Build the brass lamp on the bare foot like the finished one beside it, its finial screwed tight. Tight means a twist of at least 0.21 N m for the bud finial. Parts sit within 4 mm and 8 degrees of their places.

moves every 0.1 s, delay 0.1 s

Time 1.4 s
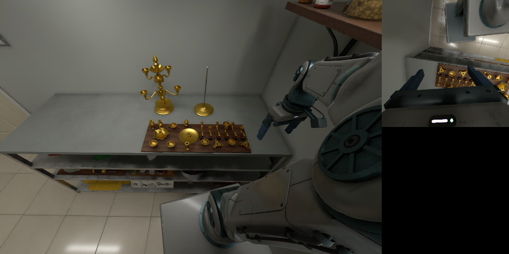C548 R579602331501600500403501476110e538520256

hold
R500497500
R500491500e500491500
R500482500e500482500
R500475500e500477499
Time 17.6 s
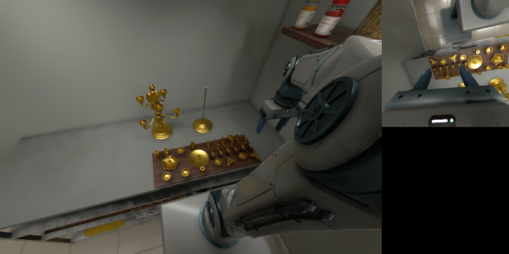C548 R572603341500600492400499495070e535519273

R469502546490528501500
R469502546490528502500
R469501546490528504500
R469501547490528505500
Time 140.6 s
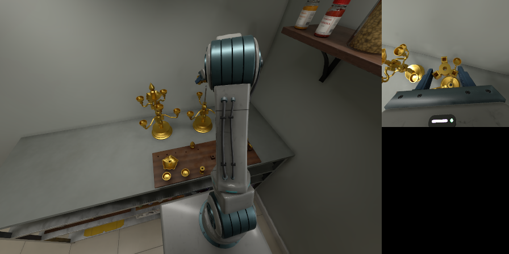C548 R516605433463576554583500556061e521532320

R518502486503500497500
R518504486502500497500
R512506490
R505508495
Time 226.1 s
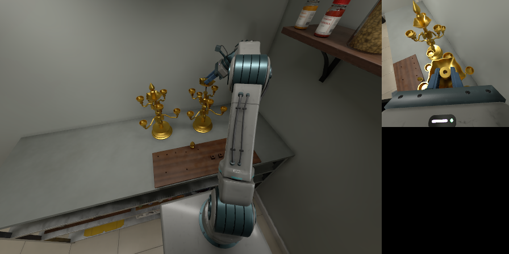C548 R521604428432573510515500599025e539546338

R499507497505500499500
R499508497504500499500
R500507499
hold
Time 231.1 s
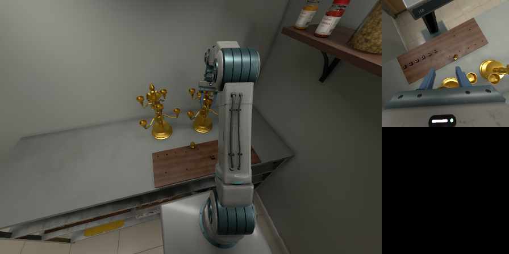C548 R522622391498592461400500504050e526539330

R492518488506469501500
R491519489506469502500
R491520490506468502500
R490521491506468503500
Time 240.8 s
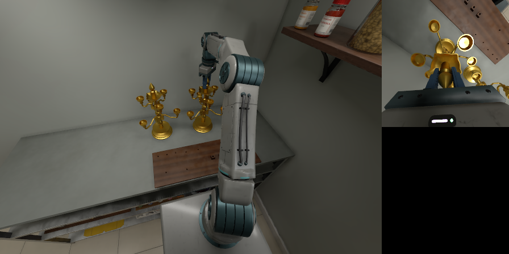C548 R523612428500600501430501428030e533548340

R500501499499560500500
R500501499499560500500
R500501499499561500500
R500501499499561500500
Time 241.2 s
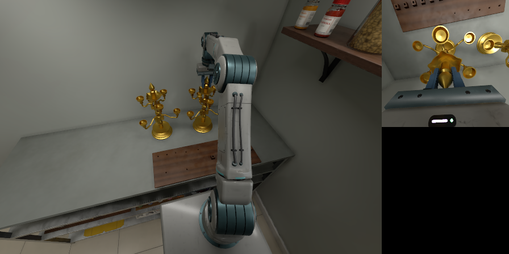C548 R523612428500600501400501495030e530547340

R500501499499560500500
R500501499499560501500
R500501499499560501500
R500501500499561500500e493501501
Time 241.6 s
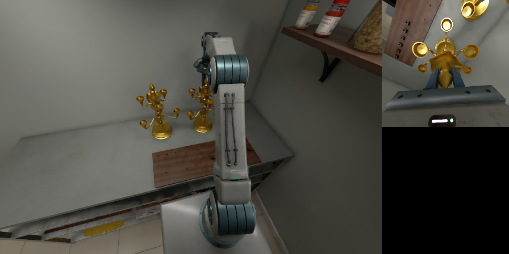C548 R523612428500600500431500572030e525547340

R500501500499561500500
R500501500499560500500
R500501500499560500500
R500501500499560500500
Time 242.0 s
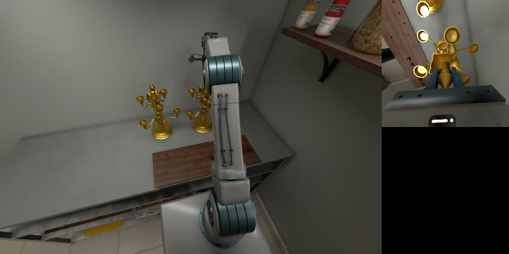C548 R523612428500600500509500600030e522547340

R500501500499561500500
R500501500499561500500
R500501500499560501500
R500501500499558501500
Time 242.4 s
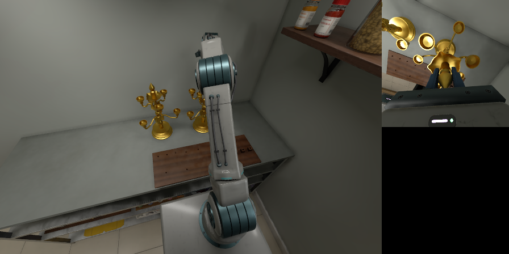C548 R523612428500600500581499558030e517548340

R500501500499555501500
R500501500500538501500
R500501500500517501500
hold
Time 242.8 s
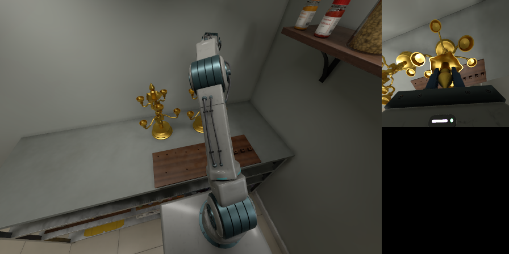C548 R523612428500600501600500498030e513549340

hold
R500501500500499501510
R500501500500499501507
hold
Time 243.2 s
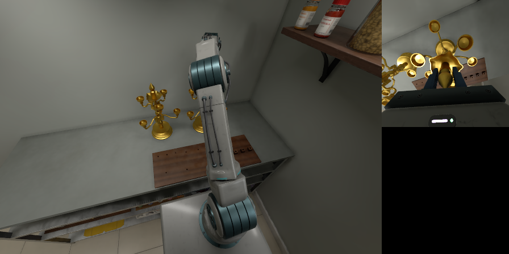C548 R523613428500600500600500497038e513549340

R501500500500500500500
R500499500500499500500
R500500500500482500500
R500500500500461500500
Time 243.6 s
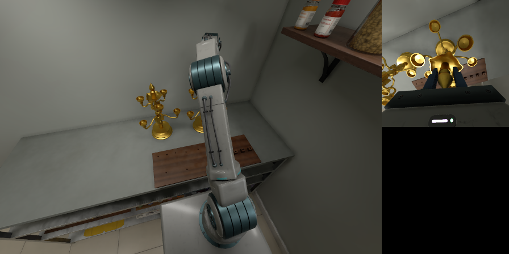C548 R523613428500600500600500506037e514549340

R501500500500447500500
R500500500500444500500
R500500500500443501500
R499499500500443501500
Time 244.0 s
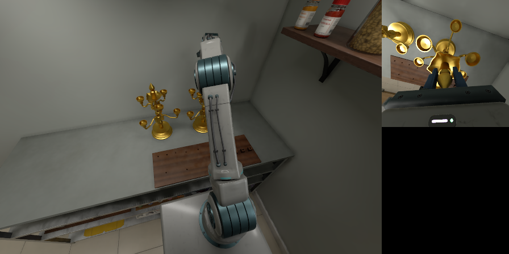C548 R523613428500600500568500574037e518548340

R500499500500443500500
R500500500501444500500
R500500500501444500500
R501500500500443500500
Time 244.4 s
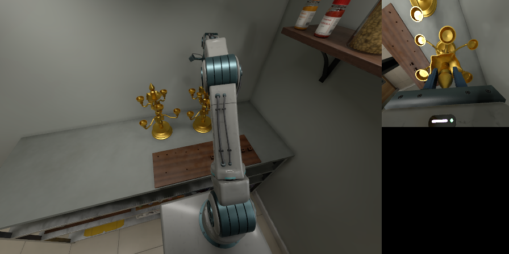C548 R523613428500600500494500600037e522547340

R500500500500443500500
R500500500500443501500
R500500499500444501500
R500500500500444500500
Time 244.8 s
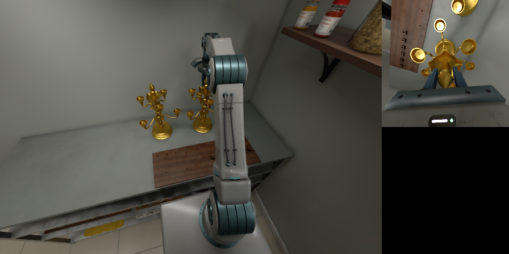C548 R523613428500600500424500565037e526547340

R499500500500444500500
R500500500500443500500
R500500500500443500500
R501500500500443500500
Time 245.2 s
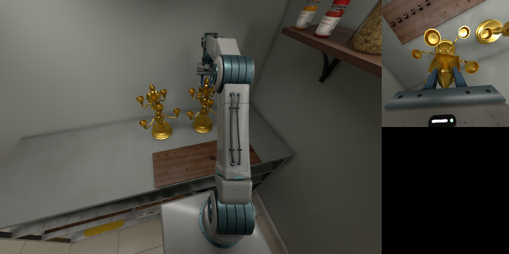C548 R523613428500600500400500490037e529548340

R500500500500444500500
R500500500500444501500
R500500499500443501500
R500500500501443500500
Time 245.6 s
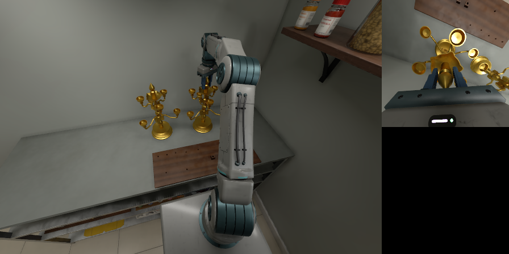C548 R523613428500600500438500422037e534548341

R500500500501443500500
R500500500500444500500
R500500500500444500500
R500500500500444500500
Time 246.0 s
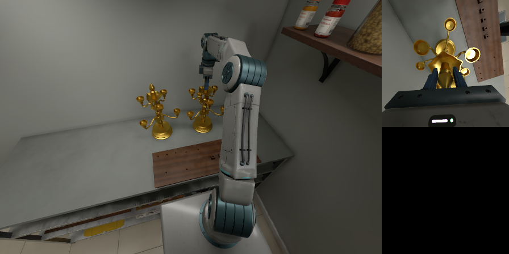C548 R523613428500600500513500401037e537549341

R500499499500443500500
R500500500500443501500
R500500500500443501500
R500500500500444500500
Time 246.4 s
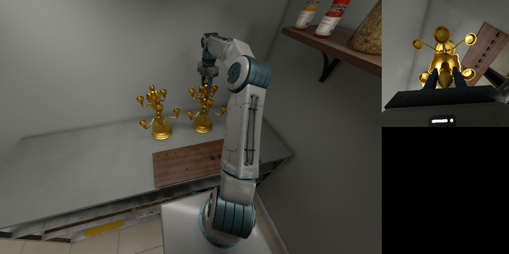C548 R523613428500600500574500433037e541550341

R500500500501444500500
R499500500500445501500
R500500500500461501500
R500500500500483500500
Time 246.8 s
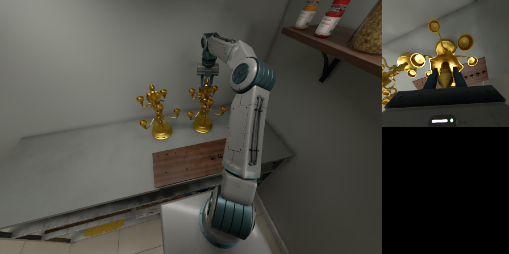C548 R523613428500600500600500504037e544552342

hold
R500500500500500500463
hold
R500500500
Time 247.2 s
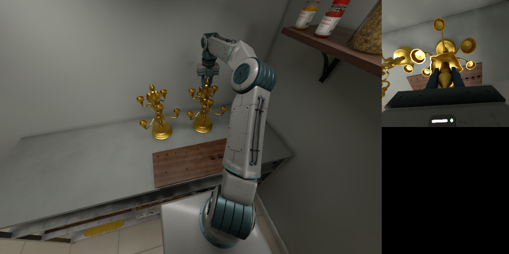C548 R523613428500600500599500511030e545552343

hold
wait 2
R500500500500524500500
R500500500500548500500
R500500500500560500500
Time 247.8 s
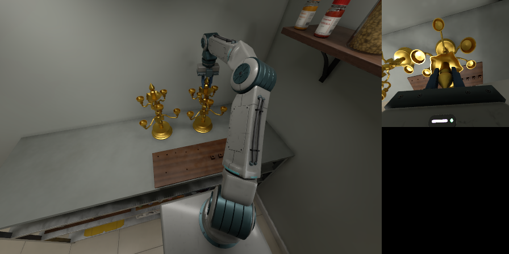C548 R523613428500600500599500490030e544551342

R500500500500560500500
R500500500500560500500
R500500500500560500500
R500500500499560500500e492499499
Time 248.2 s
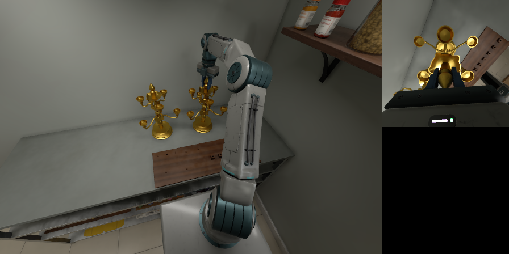C548 R523613428500600501558501419030e539549341

R500500500499561500500
R501500500499561499500
R501500500499560499500
R501500499499560500500
